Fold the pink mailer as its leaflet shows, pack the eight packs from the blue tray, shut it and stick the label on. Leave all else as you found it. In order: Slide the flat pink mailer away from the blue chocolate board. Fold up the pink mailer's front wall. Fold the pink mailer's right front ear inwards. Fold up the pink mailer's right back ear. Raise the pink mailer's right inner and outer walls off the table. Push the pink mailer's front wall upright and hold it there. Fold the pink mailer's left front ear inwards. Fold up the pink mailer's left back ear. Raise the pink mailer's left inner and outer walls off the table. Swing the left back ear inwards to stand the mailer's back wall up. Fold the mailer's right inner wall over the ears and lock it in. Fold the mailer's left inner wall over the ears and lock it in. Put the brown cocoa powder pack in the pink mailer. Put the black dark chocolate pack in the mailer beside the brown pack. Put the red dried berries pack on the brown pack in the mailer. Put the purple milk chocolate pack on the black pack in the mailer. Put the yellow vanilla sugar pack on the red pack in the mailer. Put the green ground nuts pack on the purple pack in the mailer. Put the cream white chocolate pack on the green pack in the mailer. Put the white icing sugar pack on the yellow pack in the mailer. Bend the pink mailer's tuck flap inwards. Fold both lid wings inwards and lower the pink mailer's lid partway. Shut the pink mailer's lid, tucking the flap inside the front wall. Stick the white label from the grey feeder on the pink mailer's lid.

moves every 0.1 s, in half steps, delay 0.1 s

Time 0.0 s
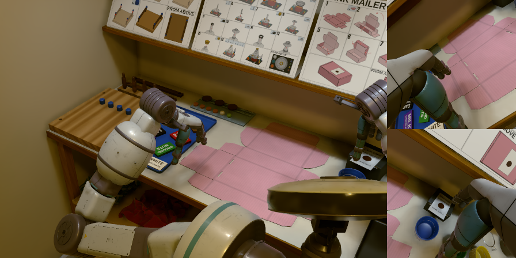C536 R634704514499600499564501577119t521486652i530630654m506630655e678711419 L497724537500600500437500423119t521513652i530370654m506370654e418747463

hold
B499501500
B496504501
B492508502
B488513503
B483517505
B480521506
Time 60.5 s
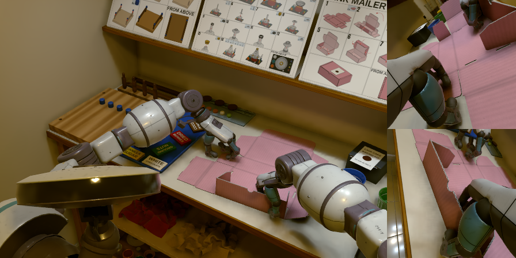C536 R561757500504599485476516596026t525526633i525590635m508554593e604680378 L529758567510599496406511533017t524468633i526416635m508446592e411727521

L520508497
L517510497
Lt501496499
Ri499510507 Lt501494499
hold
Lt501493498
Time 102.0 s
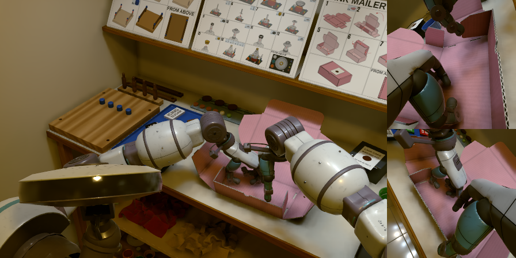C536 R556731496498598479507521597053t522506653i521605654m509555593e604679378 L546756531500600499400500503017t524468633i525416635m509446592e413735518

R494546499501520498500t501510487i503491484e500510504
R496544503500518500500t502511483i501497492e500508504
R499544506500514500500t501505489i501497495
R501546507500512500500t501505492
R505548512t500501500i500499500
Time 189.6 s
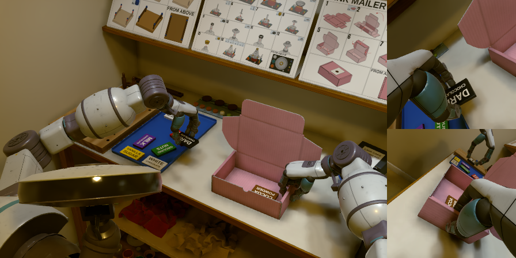C536 R580747504486599508416484553000t521551653i524576654m509556578e603706379 L496728561501600500431501427044t521476653i530412654m505412654e370715521

L571490428499490502500e567496514
L580496436499490502500e579496513
L586498443500490500500e587500511
L590502447500490500500e593502507
L592502448500490500500e599500504
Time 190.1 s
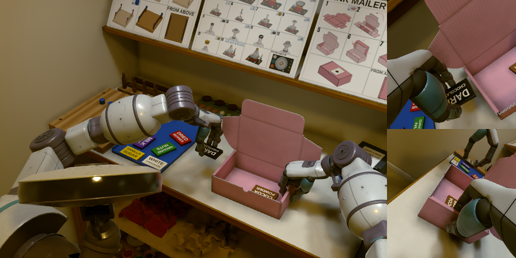C536 R580747504487599508416484553000t521551653i524576654m509556578e603706379 L516726543501600500439501421044t521476653i530412654m505412654e390715524

L592502448500490500500e599498499
L585508452500490500500e595500495
L568524463500492500500e572508492
L547546475500494500500e543520491
L522568489e512534490
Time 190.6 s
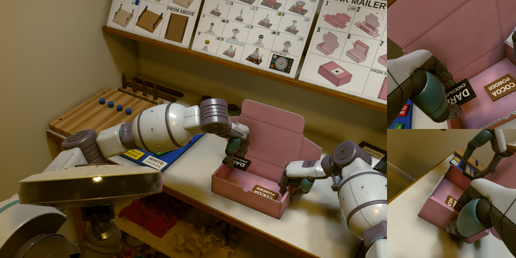C536 R580747504486599508416484553000t521551653i524576654m509556578e603706379 L538730531500600500446500416044t521476653i530412654m505412654e414715524

L506580496e491542491
L500582500e484542492
L499572502e486536493
L500554500e489526495
L500538500
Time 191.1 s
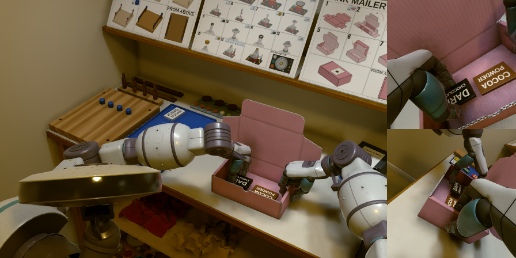C536 R580747504487599508416484553000t521551653i524576654m509556578e603706379 L539749530500600500447500415044t521476653i530412654m505412654e414725521

L502518501
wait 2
Lt500495500i500503500m500502500
L500498500t501500500i500501500m500501500
L500480500t500501500i500499500m500499500
L501456503
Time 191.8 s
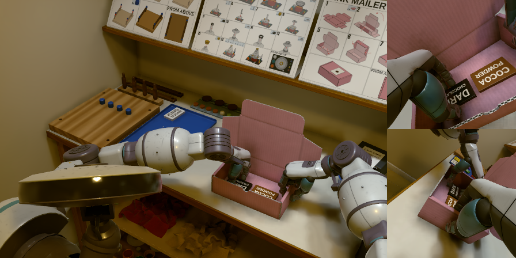C536 R580747504487599508416484553000t521551653i524576654m509556578e603706379 L539752530501600500447500415045t521477654i530412655m505412654e413727521

L502426501t500501500i500499500m500498500
L499408502t500502500i500496500m500496500e512452511
L488412510500502500500t500503500i500494500m500494500e501448512
L470428518500504500500t500501500e478460511
L445456533499506502500e447478511
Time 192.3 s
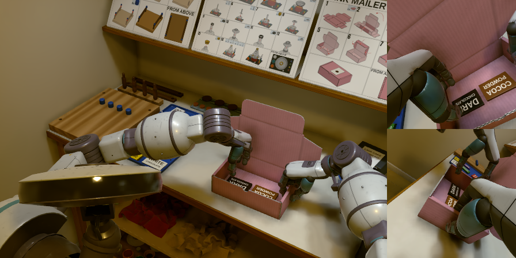C536 R580747504486599508416484553000t521551653i524576654m509556578e603706379 L538733530501600500446501416051t521479653i530408655m505407654e415718523

L422480547499508502500e419492508
L411494555500510500500e402500503
L409498554498512499500e397500499
L411500555498512499500e402500494
L415500560500512500500e410498492
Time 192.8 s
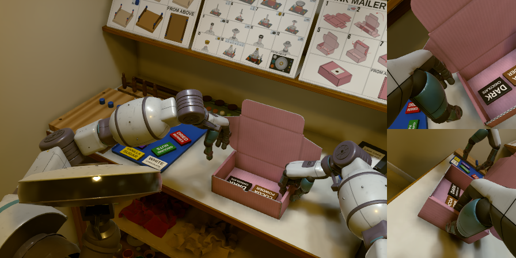C536 R580747504487599508416484553000t521551653i524576654m509556578e603706379 L518726542501600500439501421054t521479653i530405655m505405654e394715524

L427506568499512502500e424498490
L438512576497512501500e437498490
L453518584498512499500
L461522593500512500500
L468524598500512500500
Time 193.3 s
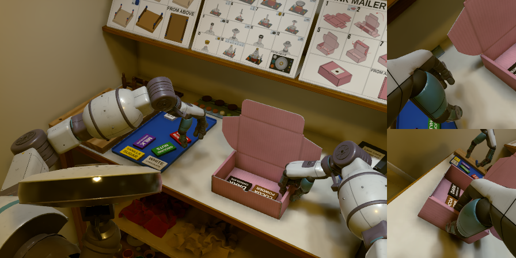C536 R580747504487599508416484553000t521551653i524576654m509556578e604706379 L499728561500600500430500428054t521479653i530405655m505405654e375715522

L471526600500514500500
L474528599501514498500
L474528599501514498500e506498501
L473528601503514499500
L474524595503512499500
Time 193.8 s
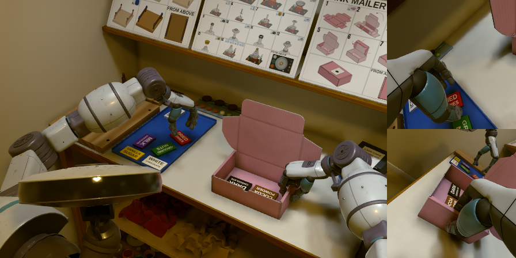C536 R580747504487599508416484553000t521551653i524576654m509556578e603706379 L491735587500600499421500438054t521479653i530405655m505405654e374716521

L484518557
L496506521
L502500501502500501500
hold
hold
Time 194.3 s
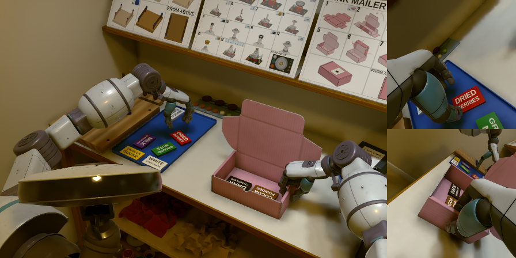C536 R580747504487599508416484553000t521551653i524576654m509556578e603706379 L487738600501600500418500443054t521479653i530405655m505405654e378716522

L500528500t500501500i500499500m500499500
L500552500t500503500i500496500m500496500
L502556501
L502544501
L502538501
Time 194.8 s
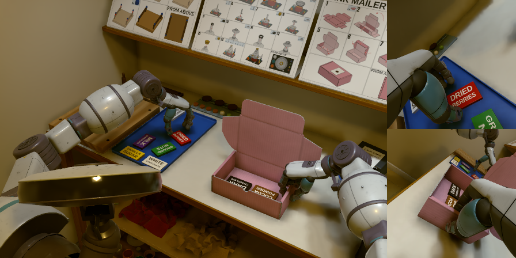C536 R580747504487599508416484553000t521551653i524576654m509556578e603706379 L488746600500600500418500443059t521481653i530402655m505402654e377719521

L500532500t500501500
L500520500
hold
hold
Lt500496500i500504500m501503500
Lt500495500i500505500m501505500
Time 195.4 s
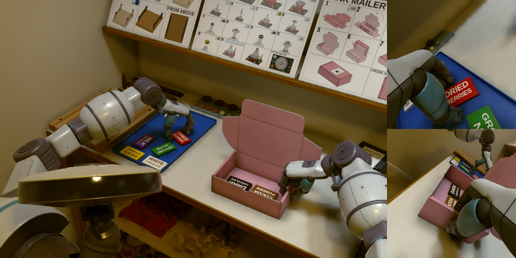C536 R580747504487599508416484553000t521551653i524576654m509556578e603706379 L488752600501600500418500443061t521482653i530401655m505401654e376722520

Lm500505500
Lt500495500i500505500m500505500
Li500505500m500505500
Lt500495500i500505500m500505500
Lt500495500i500505500m500505500
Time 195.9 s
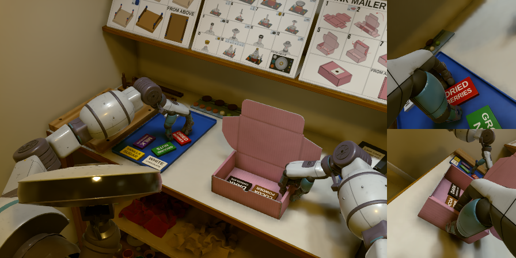C536 R580747504487599508416484553000t521551653i524576654m509556578e603706379 L488752600500600500418500443050t521479654i530408655m506408654e376722520

Lt500495500i500505500m500505500
Lt500499500i500505500m500499500
Lt500496499i500502500m500500499
Lt500492498i500503499m500501499
Lt501488498i500505498m500503499
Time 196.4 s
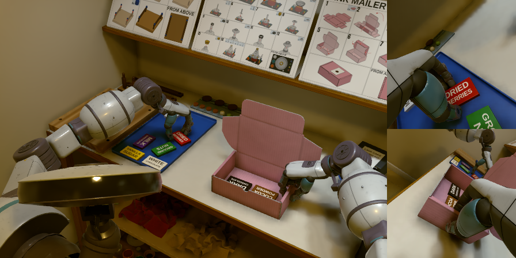C536 R580747504487599508416484553000t521551653i524576654m509556578e603706379 L488752600501600500418500443045t521477654i530412655m506411654e376722520

L501498503
L501486503i500506499m500503500e498486504
L502462501
L500434500
L503438499
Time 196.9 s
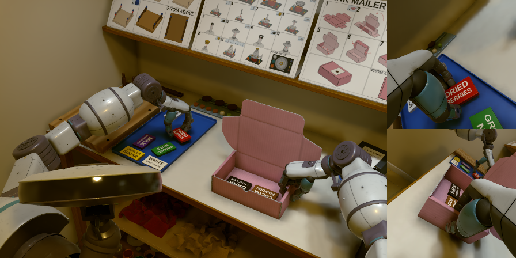C536 R580747504487599508416484553000t521551653i524576654m509556578e603706379 L487746600500600500418500443043t521475653i530412654m506411654e376719521

L502468501
hold
hold
hold
L513488457500494500500
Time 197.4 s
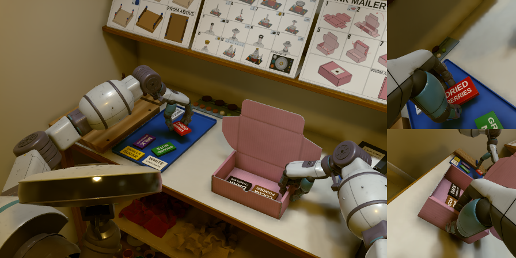C536 R580747504487599508416484553000t521551653i524576654m509556578e603706379 L488740600501600500418500443043t521475653i530412654m506411655e377716522

L526476414500488500500
L531470397500486500500
L530470398500486500500e485490499
L530470398499486502500
L531470399499486502500
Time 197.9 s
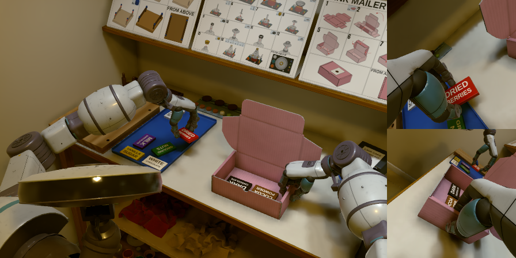C536 R580747504486599508416484553000t521551653i524576654m509556578e603706379 L494733577501600501425501434043t521475653i530412654m506412655e373716521

L535474401497486501500
L541476407497488501500
L554480413497488501500e546492510
L565486421499490502500
L579494430499492502500m500504499
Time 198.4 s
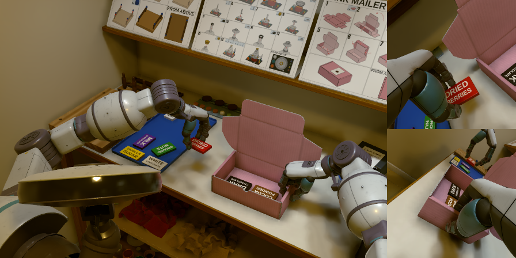C536 R580747504487599508416484553000t521551653i524576654m509556578e603706379 L504727554501600500433501426043t521475653i530412654m506412655e379715523

L588500437500492500500
L593502442500492500500e596498506
L594502445500492500500e597494503
L595502446500492500500e602494498
L596504444500494500500e603498492
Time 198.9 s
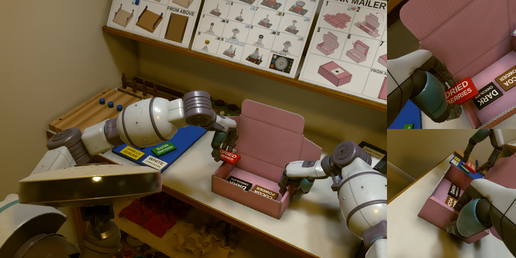C536 R580747504487599508416484553000t521551653i524576654m509556578e603706379 L529726536501600500440500420043t521476653i530412654m506412654e403714525

L596502444500494500500e603494488
L594504445500492500500
L586510450
L574524457500496500500
L545550474501496498500e540520484
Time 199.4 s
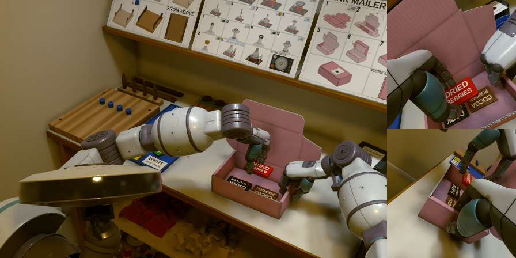C536 R580747504487599508416484553000t521551653i524576654m509556578e603706379 L554728521500600500445500417043t521476653i530412654m506412654e430714521

L519574489e505532491
L503582499
L499576502500500500500
L500560500
L502540501
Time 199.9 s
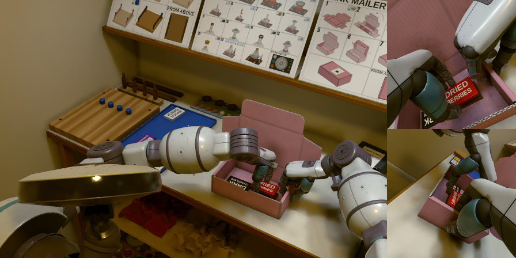C536 R580747504487599508416484553000t521551653i524576654m509556578e603706379 L558746518500600500446500416043t521476653i530412654m506412654e434722518

L500520500
hold
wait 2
Lt500495499i500503499m500502499
L501496503t500499500i500501500m500501500
L501476503t500501500i500499500m500499500
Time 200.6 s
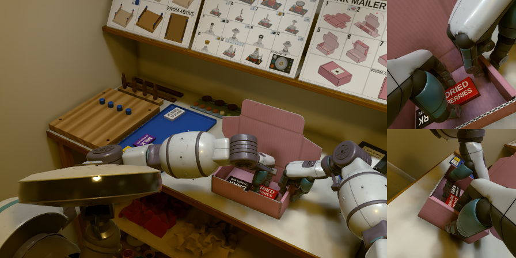C536 R580747504487599508416484553000t521551653i524576654m509556578e603706379 L558749518500600500446500416044t521476653i530412654m506412654e433725517

L502452501e505470507
L500424500t500501500i500499500m500498500e511454510
L495410504500502500500i500498500e508450511
L476422517500508500500t500504500i500495500m500495500
L450448533500516500500t500502500i500495500m500495500
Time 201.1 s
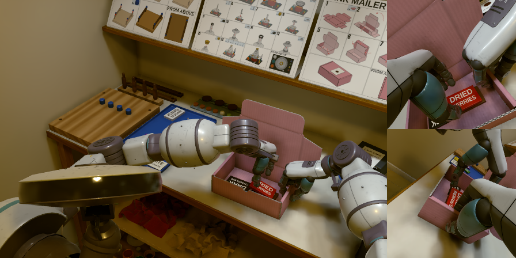C536 R580747504487599508416484553000t521551653i524576654m509556578e603706379 L558737518501600500446501416047t521478653i530410655m506410654e435717519

L423474548500524500500
L408490556497530501500e388502521
L405500559497532501500e379504517
L405500559498532499500e381504509
L405500559498532499500
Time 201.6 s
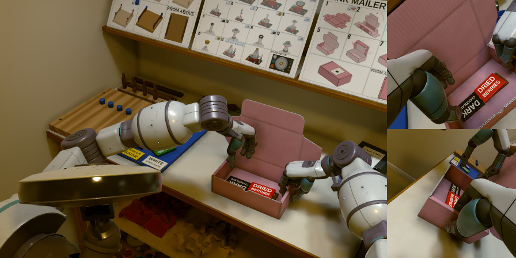C536 R580747504487599508416484553000t521551653i524576654m509556578e603706379 L538726531501600500428501430054t521480653i530405655m506405654e411714524

L404498561497530501500
L404502561497530501500
L405500562500530500500
Rt499507498 L405504562500528500500e410494487
L409508563497524501500
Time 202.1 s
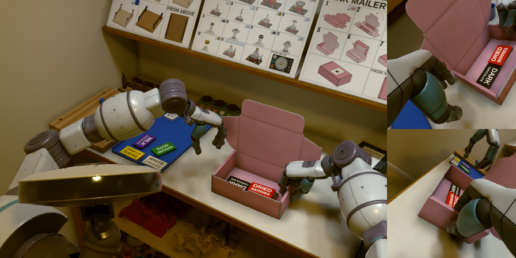C536 R580747504487599508416484553000t521551653i524576654m509556578e603706379 L512726546501600501411501454054t521480653i530405655m506405654e383716523

L412514567497520501500
L412518570497516501500
L414520571499514502500
L417522570500512500500e449496485
L419524571500512500500e455496486
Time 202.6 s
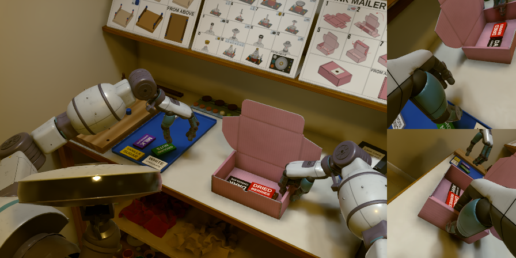C536 R580747504487599508416484553000t521551653i524576654m509556578e603706379 L490729562501600500405501470054t521480653i530405655m506405654e364716519

L416524572499512502500e463496488
L416526572499512502500
L416524572500512500500
L416524572500512500500
L424522564499510502500
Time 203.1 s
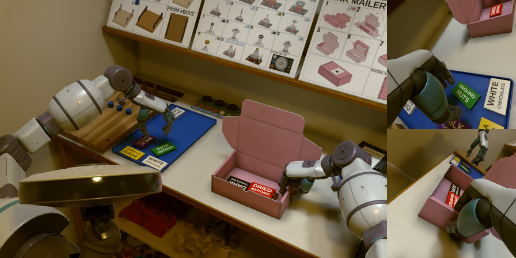C536 R580747504487599508416484553000t521551653i524576654m509556578e603706379 L467735581501600500402501482054t521480653i530405655m506405654e354715515

L455514540499506502500
L486504515
hold
hold
hold
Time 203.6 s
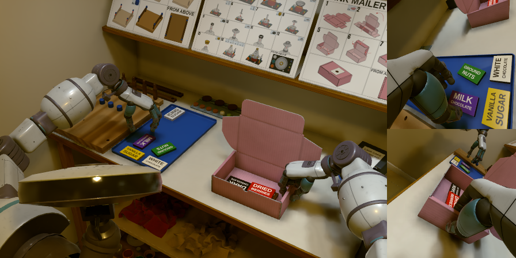C536 R580747504487599508416484553000t521551653i524576654m509556578e603706379 L454738592501600499401501488054t521480653i530405655m506405654e353716515

L502502501
L502506501500508500500t500502500i500497500m500497500
L502510501500522500500t500503500i500496500m500496500
L502514501500532500500m500497500e526498511
L502514501500536500500
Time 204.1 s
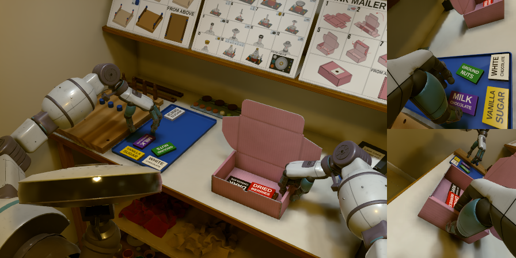C536 R580747504487599508416484553000t521551653i524576654m509556578e603706379 L454739592501600499400501496058t521481653i530403655m506402655e355716515

L502514501500536500500
L502516501499536502500
L502516501499534502500
L502516501499534502500
L502516501499536502500
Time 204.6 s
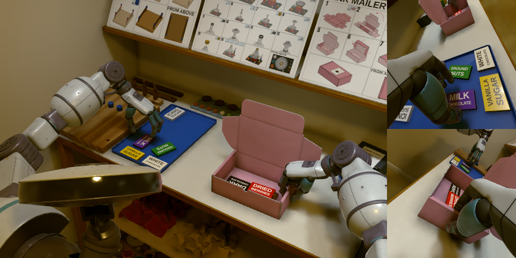C536 R580747504487599508416484553000t521551653i524576654m509556578e603706379 L454743591501600500404501529061t521483653i530401655m506401655e364717519

L502516501499536502500
L502518501499532502500
L500520500501524503500
Rt501507498 L502528501501516503500
L499534502
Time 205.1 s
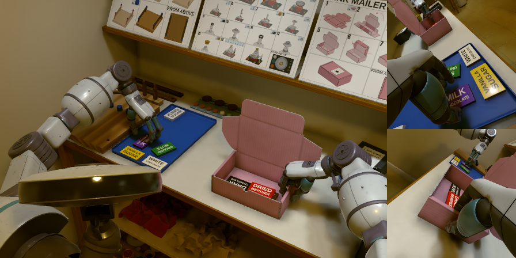C536 R580747504487599508416484553000t521551653i524576654m509556578e603706379 L454747591501600499417501556061t521483653i530401655m506401655e374717521

L500530500
L500516500500500500500
Le497496501
hold
Li499500500
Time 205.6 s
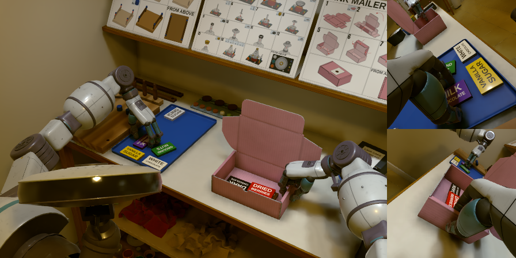C536 R580747504487599508416484553000t521551653i524576654m509556578e603706379 L454752591500600500419500559061t521483653i530402655m506402654e375718521

hold
Lt500495500i500503500m500503500
Li500505500m500505500
Lt500495500
Lt500495500i500505500m500505500
Li500505500m500505500
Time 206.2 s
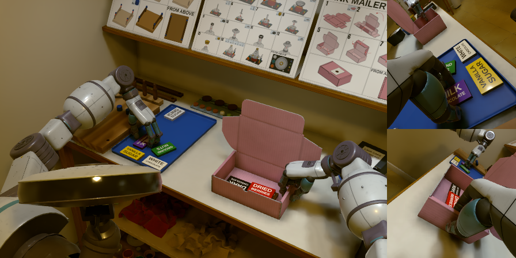C536 R580747504487599508416484553000t521551653i524576654m509556578e603706379 L454752591500600500419500559053t521479653i530405655m506406654e375718521

Lt500496500i500505500m500505500
Lt500496500i500505500m500505500
Lt500495500i500505500m500505500
Lt500499500i500505500m500499500
Lt500497500i500501500m500501500
Lt500494499i500503499m500502499
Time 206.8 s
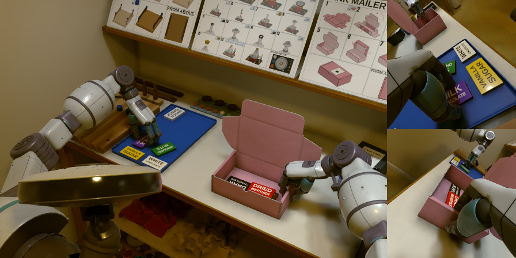C536 R580747504487599508416484553000t521551653i524576654m509556578e603706379 L454752591500600500419500559046t521477654i530412655m506411655e375718521

L501506503t501490498i500505499m500504499
L501498503t501489498
L502486501t501489498i500506499m500504499
L502462501
L500434500t500490499i500507499
L502438501
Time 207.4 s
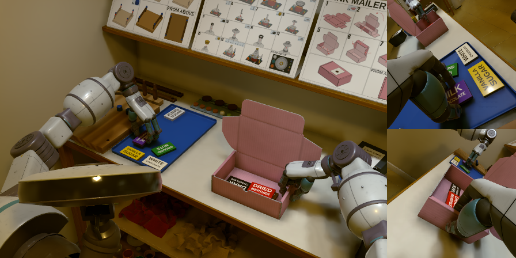C536 R580747504487599508416484553000t521551653i524576654m509556578e603706379 L454746591500600500419500559043t522476653i530412655m506412654e375716522

L502468501
hold
hold
hold
L527492478500484500500e478504495
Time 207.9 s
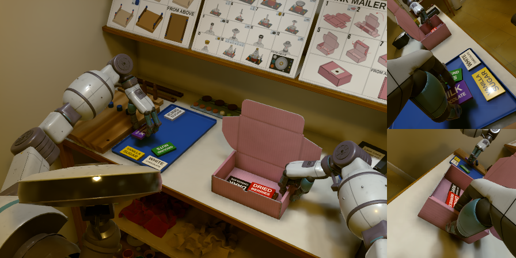C536 R580747504487599508416484553000t521551653i524576654m509556578e603706379 L454740591500600500419500559043t521476653i530412655m506412654e376713522

L553484458500468500500e463510490
L563482447500464500500e463514488
L563482447499464497500e467510490
L563484447499462497500e471512490
L562482449499462497500e477506493
